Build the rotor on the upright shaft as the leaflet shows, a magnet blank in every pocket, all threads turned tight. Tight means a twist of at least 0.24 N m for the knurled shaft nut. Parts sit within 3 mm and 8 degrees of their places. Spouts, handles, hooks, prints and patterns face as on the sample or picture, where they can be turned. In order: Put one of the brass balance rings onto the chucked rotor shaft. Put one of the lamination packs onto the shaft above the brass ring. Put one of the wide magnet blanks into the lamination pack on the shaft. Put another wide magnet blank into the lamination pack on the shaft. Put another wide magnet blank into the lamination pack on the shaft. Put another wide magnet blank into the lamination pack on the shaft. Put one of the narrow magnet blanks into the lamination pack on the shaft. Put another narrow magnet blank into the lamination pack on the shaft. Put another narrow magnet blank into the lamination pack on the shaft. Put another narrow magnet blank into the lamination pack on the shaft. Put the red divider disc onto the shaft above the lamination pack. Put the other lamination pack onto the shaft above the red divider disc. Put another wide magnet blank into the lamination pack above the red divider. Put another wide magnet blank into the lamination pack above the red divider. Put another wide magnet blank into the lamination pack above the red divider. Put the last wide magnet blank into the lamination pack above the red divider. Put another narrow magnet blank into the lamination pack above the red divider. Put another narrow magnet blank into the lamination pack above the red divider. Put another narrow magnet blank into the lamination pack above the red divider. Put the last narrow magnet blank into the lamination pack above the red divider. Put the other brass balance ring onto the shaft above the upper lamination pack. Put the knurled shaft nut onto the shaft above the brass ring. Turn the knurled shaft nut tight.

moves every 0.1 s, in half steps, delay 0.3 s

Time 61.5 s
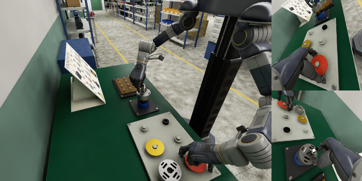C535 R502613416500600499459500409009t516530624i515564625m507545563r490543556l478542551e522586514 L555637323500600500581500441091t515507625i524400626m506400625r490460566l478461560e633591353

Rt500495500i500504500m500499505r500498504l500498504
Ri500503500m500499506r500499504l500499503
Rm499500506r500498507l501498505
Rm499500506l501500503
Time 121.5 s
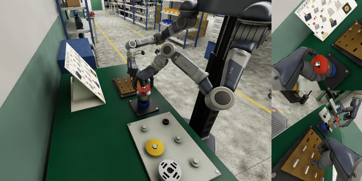C535 R489631480477597491536500407020t515522624i515571626m506544574r490540566l479539560e547580556 L507609414500600502599500513072t515496625i524409626m507408625r490457556l478459551e582590363

L502516500t499502500i501498500m501498500
Lt499502500i500497500m500497500
Lt500503500i500496500m500496500
Lt500505500i500495500m500494500r500502503l500500503
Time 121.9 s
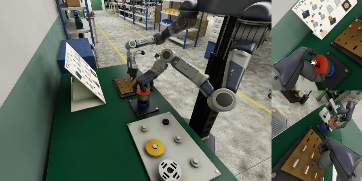C535 R489631480477597491536500407020t515522624i515571626m506544574r490540566l479539560e547580556 L507615414500600502599500513076t515499625i524407626m507407625r490457556l478459551e585593363

Li500496500m500495500r500503504l500501503
L504494499t500503500r500502507l501502506
L504470497m499499500l500501503
L503448493r500500504l500500503
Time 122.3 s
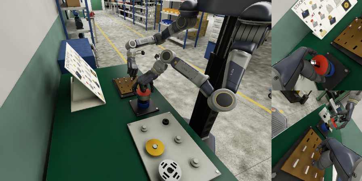C535 R489631480477597491536500407020t515522624i515571626m506544574r490540566l479539560e547580556 L507616414500600502599500513087t515504625i524402626m507401626r490458558l478459553e585593363

L507448468500506500500t500501500
L514460439500510500500r500500502l501500502e526484463
L518480414500512500500e554492457
L520498401500516500500i499499500e571502462
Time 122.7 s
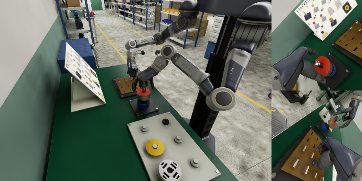C535 R489631480477597491536500407020t515522624i515571626m506544574r490540566l479539560e547580556 L508610413500600502599500513090t515506625i524401626m506400626r490460564l478460557e583591362

L522506399500516500500l500501501e576506469
L522508399500516500500e573504476
L522512399500516500500e568500481
L522514399500516500500
